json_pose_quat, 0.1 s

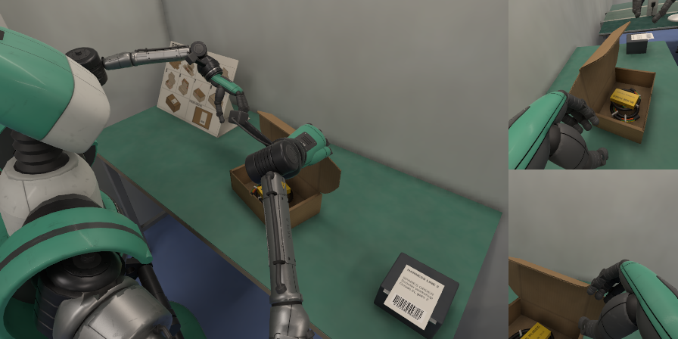R 520 -124 265, 29 50 -82, 93 4 36, 34, tips 15 22 124, 21 71 126, 4 71 125, -12 72 121, -28 73 109. L 534 212 191, -29 -32 -90, -69 72 -3, 35, tips 15 -22 125, 21 -72 126, 4 -71 126, -12 -72 122, -28 -74 109. Base. Camera 155 -539 668, 40 66 -63, 83 -55 -5
{"right": {"position": [0.520, -0.124, 0.265], "rotation": [0.054, -0.626, -0.719, -0.297], "gripper": 0.034, "thumb": [0.015, 0.022, 0.124], "index": [0.021, 0.071, 0.126], "middle": [0.004, 0.071, 0.125], "ring": [-0.012, 0.072, 0.121], "little": [-0.028, 0.073, 0.109]}, "left": {"position": [0.534, 0.212, 0.191], "rotation": [0.200, 0.361, -0.905, 0.099], "gripper": 0.035, "thumb": [0.015, -0.022, 0.125], "index": [0.021, -0.072, 0.126], "middle": [0.004, -0.071, 0.126], "ring": [-0.012, -0.072, 0.122], "little": [-0.028, -0.074, 0.109]}, "base": [0.000, 0.000, 0.000]}

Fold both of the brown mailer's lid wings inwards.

{"right": {"position": [0.526, -0.142, 0.264], "rotation": [0.094, -0.633, -0.707, -0.302], "thumb": [0.015, 0.022, 0.125], "middle": [0.004, 0.072, 0.125], "little": [-0.028, 0.074, 0.109]}, "left": {"position": [0.544, 0.220, 0.205], "rotation": [0.216, 0.423, -0.870, 0.131], "gripper": 0.034, "thumb": [0.015, -0.021, 0.125], "little": [-0.028, -0.073, 0.109]}}
